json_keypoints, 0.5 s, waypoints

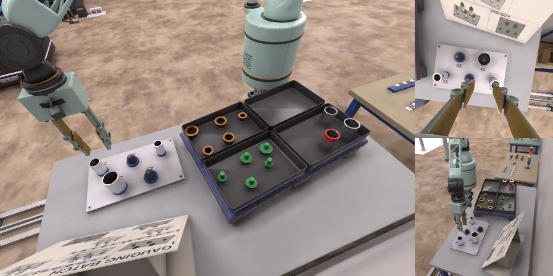R -908 -405 177, -2 -1 -100, -100 0 2, 58. Base. Camera -648 -920 666, 16 62 -77, 94 -32 -7
{"arm": {"points": [-906.1, -403.9, 296.8, -869.4, -405.0, 176.1, -947.1, -405.2, 177.5]}, "base": [0.0, 0.0, 0.000]}

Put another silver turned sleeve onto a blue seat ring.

{"arm": {"points": [-713.7, -437.0, 312.1, -674.8, -436.9, 192.1, -752.5, -437.2, 192.1]}, "base": [-0.2, 0.0, 0.000]}
